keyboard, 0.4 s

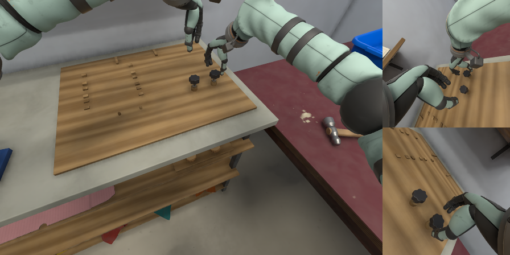R 78 324 508, 0 100 0, -58 0 81, 50, tips 13 8 104, 18 71 105, 4 71 105. L 3 197 413, 0 100 0, -28 0 -96, 31, tips 13 -17 104, 18 -61 106, 3 -61 105. Base. Head 0 34. Camera 401, 0 78 62, 100 0 0

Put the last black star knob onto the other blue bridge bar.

R> d1 f19 s1
